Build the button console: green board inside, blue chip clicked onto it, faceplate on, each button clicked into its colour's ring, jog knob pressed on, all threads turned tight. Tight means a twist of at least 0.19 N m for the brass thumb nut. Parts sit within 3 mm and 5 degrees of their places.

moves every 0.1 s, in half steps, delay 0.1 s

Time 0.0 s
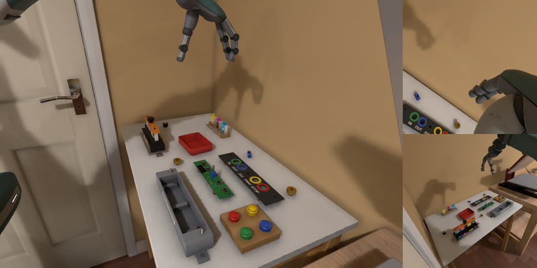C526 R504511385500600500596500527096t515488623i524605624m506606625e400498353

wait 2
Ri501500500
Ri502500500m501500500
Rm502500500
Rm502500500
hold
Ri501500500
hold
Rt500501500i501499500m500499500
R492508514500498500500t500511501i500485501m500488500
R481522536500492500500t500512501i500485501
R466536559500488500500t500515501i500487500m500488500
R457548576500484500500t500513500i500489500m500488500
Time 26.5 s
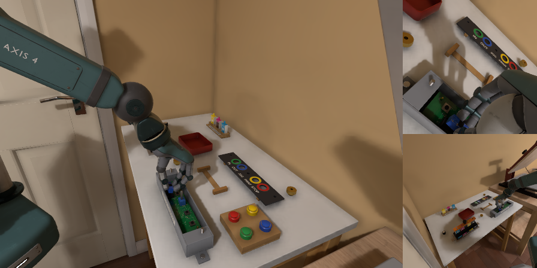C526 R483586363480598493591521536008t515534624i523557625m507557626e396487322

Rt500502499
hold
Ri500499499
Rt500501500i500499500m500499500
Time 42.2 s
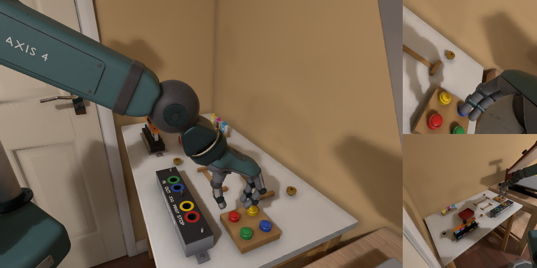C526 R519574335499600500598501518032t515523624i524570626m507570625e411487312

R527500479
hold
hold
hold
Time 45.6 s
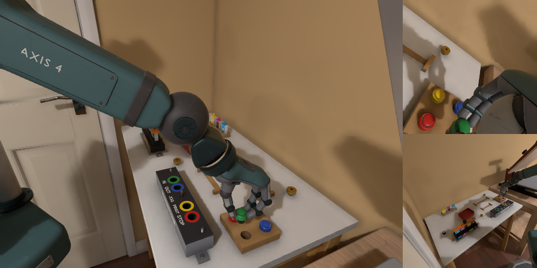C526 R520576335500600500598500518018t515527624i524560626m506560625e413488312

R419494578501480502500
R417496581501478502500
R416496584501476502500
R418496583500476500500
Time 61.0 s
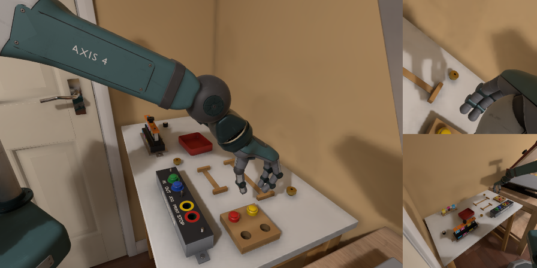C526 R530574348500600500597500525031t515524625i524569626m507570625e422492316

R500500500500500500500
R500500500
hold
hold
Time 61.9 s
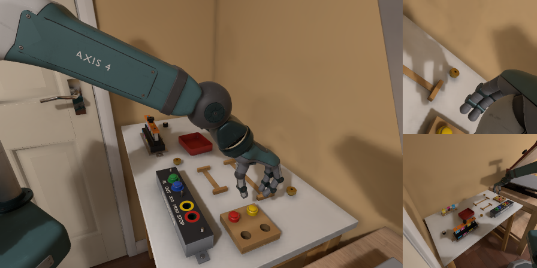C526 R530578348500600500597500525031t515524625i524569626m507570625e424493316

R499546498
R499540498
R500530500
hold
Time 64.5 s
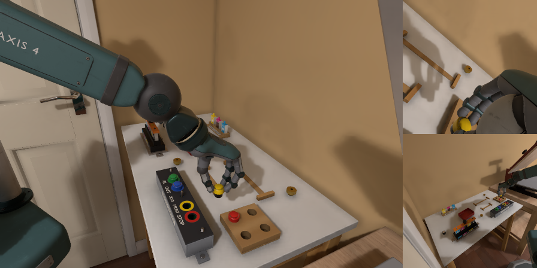C526 R508573347501600500596499529017t515531624i524562626m506563625e403486312

R437498502501496502500
R451498502500496500500
R473498501
R489498501
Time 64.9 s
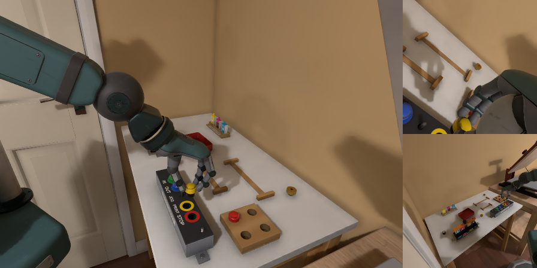C526 R494572347501600500595499532017t515531624i524562626m506563625e391484309

hold
hold
hold
hold
R500508500
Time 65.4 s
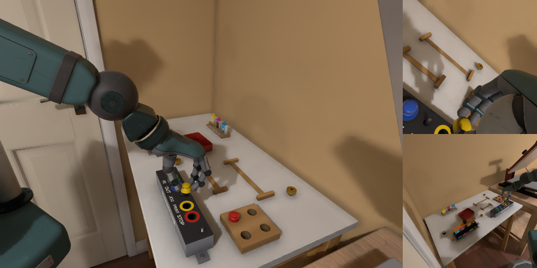C526 R493572347500600500595500532017t515531624i524562626m506563625e390484308

R500516500
R500528500
R498534501
R498536501
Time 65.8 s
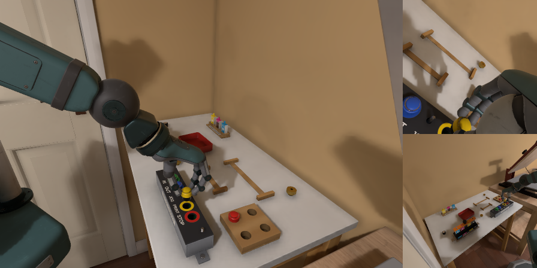C526 R493576347500600500595500532017t515531624i524562626m506563625e392484309

R498532501
R500526500
R500518500i498492497m500494497
R500510500
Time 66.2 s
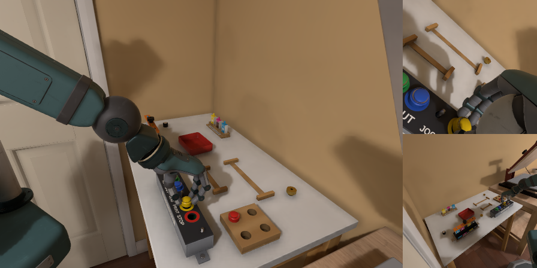C526 R493582347500600500595500532017t515531624i524562626m506563625e395484310

hold
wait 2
Rt500507498i499496499m500497499
Rt500501500i500500501m500499500
R500498500t500498500i500502500m500502500
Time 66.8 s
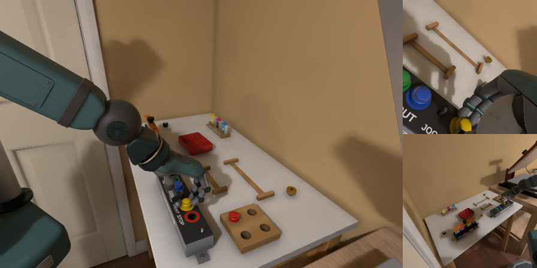C526 R493583347500600500595500532018t515530624i524562625m506563625e396484310

Rt500496500i500504500m500504500
Rt500494500i500508499m500507500
R500496500m500507500
R500482500t501497500i500504500m500503500
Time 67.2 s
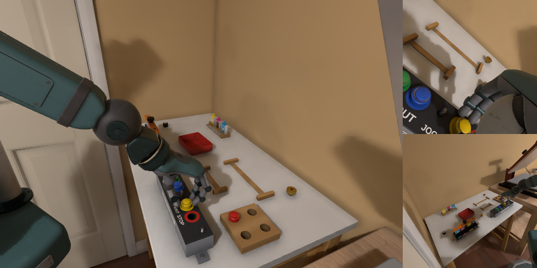C526 R493583347500600500595500532026t515526624i524566626m506567625e396484310

R504470500t501500500
R525476505
R545492507500502500500
R540508506
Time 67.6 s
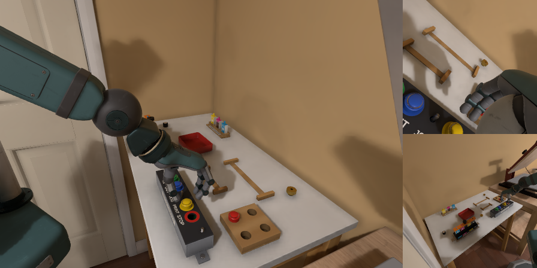C526 R495579348501600500595499532032t515524624i524570626m506570625e395484310

R516518500
R501524497
R497532499
R499532498t499499500
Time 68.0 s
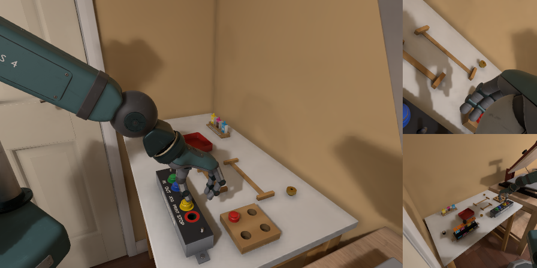C526 R500580348501600500595499531030t516525624i524570626m506570625e400485312

hold
Rt500498501
hold
R499526498
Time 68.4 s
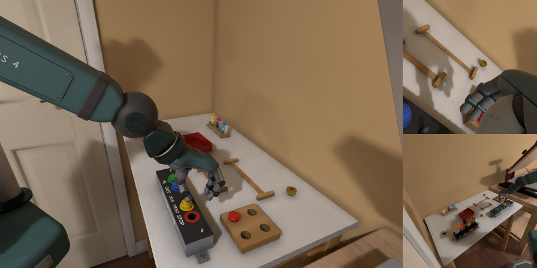C526 R500581349500600500595500531031t515525623i524570626m506570625e401485312

R499510498
R504490495t500498502
R527470490501504497500
R550456484501506497500
R568470479500508500500t500501500
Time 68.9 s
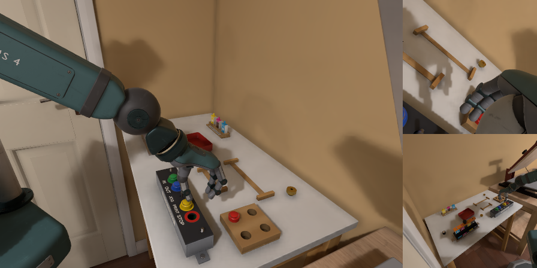C526 R502578348500600500595500530032t515523625i524570626m506570625e401485312

R573490479500508500500t500501499
R566500480500508500500
R552500483501506497500
R530500488
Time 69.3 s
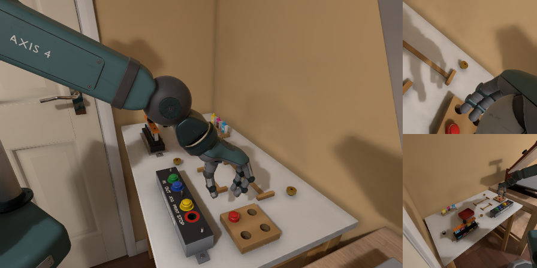C526 R515574344499600500597501525031t515524625i524570626m506570625e410487313

hold
hold
R500500500500500500500
R500500500
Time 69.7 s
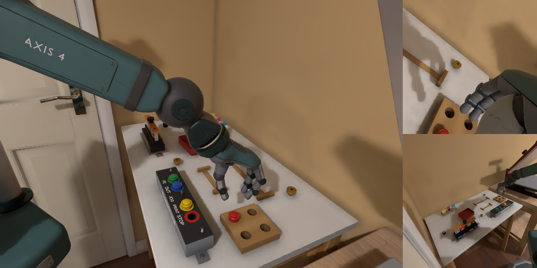C526 R519574343500600500597500524031t515524624i524570626m506570625e413488313

hold
hold
R499508498
R499518498
R500532500
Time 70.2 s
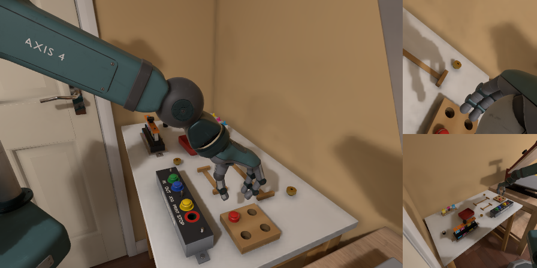C526 R519575343500600500597500523032t515524624i524570626m506570625e413488313

R500540500
R502546499
R500546500
R500540500
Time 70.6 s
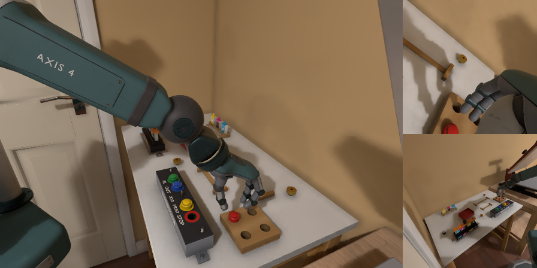C526 R519582343500600500597500523032t515524624i524570626m506570625e416489314

R500530500
R499516498
hold
hold
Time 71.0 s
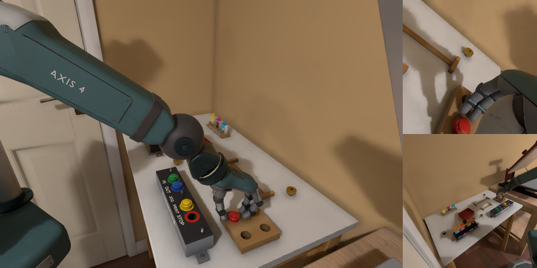C526 R520589343500600500597500523031t515524624i524570626m506570625e419491315

R500500500
Rt500505500i500494500m501496501
hold
Rt500505500i500494500m500495500
Rt500504500i500493500m500494500
